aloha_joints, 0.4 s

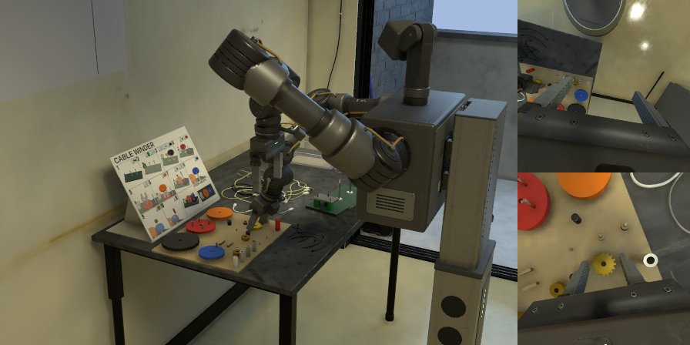R joints 85 16 -116 94 -62 -32 -4, 581 -149 25, 42 -7 -91, -16 -99 0, 55. L joints 134 27 -111 135 -62 28 -162, 377 174 324, 0 0 -100, 0 100 0, 110. Torso joints 711. Base. Camera -340 1594 925, 44 -83 -34, -89 -46 0
[2.335, 0.466, -1.932, 2.349, -1.091, 0.485, -2.835, 1.00, 1.479, 0.276, -2.018, 1.632, -1.076, -0.552, -0.065, 0.50, 0.711, 0.000, 0.000, 0.000]

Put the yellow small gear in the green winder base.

[2.335, 0.466, -1.932, 2.349, -1.091, 0.485, -2.836, 1.00, 1.478, 0.277, -2.019, 1.633, -1.075, -0.553, -0.066, 0.16, 0.711, 0.000, 0.000, 0.000]
